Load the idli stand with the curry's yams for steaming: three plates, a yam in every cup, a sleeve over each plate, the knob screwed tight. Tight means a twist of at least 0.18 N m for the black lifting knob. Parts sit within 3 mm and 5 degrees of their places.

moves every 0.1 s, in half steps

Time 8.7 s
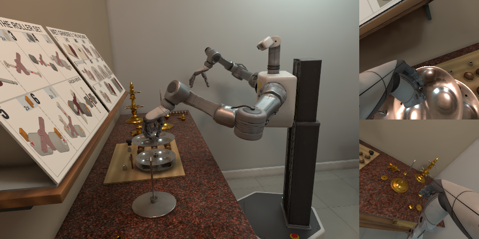C516 R535568711500600500403500523104t509490633i525612635m507613635r489613631e620552758 L467592519494598517594500535018t516467634i526432636m507433635r489453560e561567465

L511444372500456500500t501479493m500508497
L512446369498456501500t501479493
L512450369498454501500t501479493e545438483
L512452367498454501500t501479493
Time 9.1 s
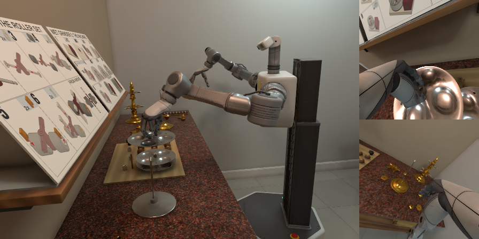C516 R535568711500600500403500523104t509490633i525612635m507613635r489613631e620552758 L468582492489598514578500562018t516467634i525432636m507433635r489453560e571554460

L513456365497454499500t501479493
L514462367499454498500t501479493
L513468375500456500500t501479493
L511478389498462501500t501479493
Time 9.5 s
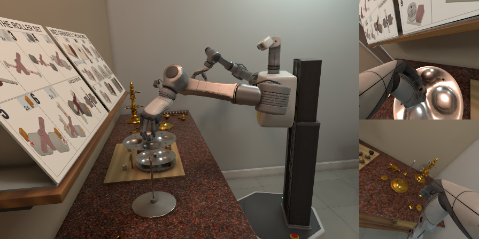C516 R535568711500600500403500523104t509490633i525612635m507613635r489613631e620552758 L470574466485598511555499583018t516467634i525432636m507433635r489453560e577544459

L510498415497470499500t501479493
L509518439497478499500t501479493
L506528466498488501500t501479493
L503526486t501479493
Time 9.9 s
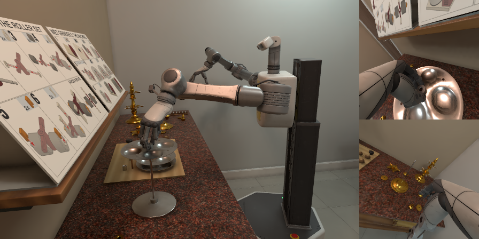C516 R535568711500600500403500523104t509490633i525612635m507613635r489613631e620552758 L471578455484598508544499590018t516467634i525432636m507433635r489453560e578544458

L504514499t501479493
Lt501479493
L504498500t500479493
Lt500479493
